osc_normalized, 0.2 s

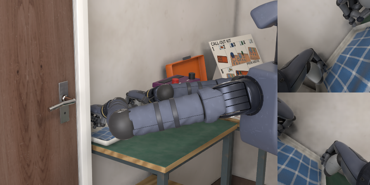R 721 175 59, 50 16 -85, 81 27 52, 0, tips 21 44 80, 18 47 124, 6 44 74, -10 40 66, -23 39 60. L 687 357 35, 44 15 -88, -90 7 -44, 0, tips 21 -44 80, 18 -45 124, 6 -43 75, -10 -40 66, -23 -39 60. Base. Camera -884 1220 687, 79 -55 -27, -57 -82 0

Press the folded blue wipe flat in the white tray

[0.051, 0.018, -0.120, 0.000, 0.000, 0.000, 1.00, 0.000, 0.000, 0.000, 0.000, 0.000, 0.000, 0.000, 0.000, 0.000, 0.000, 0.000, 0.000, 0.000, 0.000, 0.000, -0.018, 0.065, -0.039, 0.008, -0.009, -0.012, 1.00, 0.000, 0.000, 0.000, 0.000, 0.000, 0.000, 0.000, 0.000, 0.000, 0.000, 0.000, 0.000, 0.000, 0.000, 0.000, 0.000, 0.000, 0.000]
